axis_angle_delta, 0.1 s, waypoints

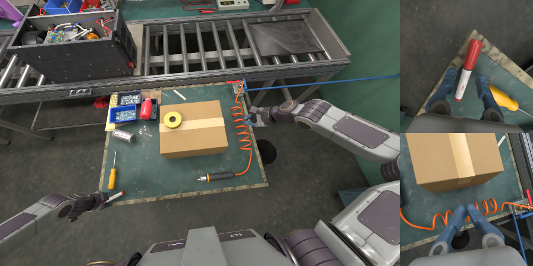R 455 -249 910, 30 48 -83, 94 -2 34, 0. L 204 445 726, 0 0 -100, 94 34 0, 35. Base. Camera 215 -7 1444, 36 -4 -93, -12 -99 0

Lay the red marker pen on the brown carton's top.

right position: 0.0 0.0 0.1
left position: 0.0 0.0 -0.8; rotation: -0.63 -0.09 -0.77 0.6
base: 0.0 0.0 0.0
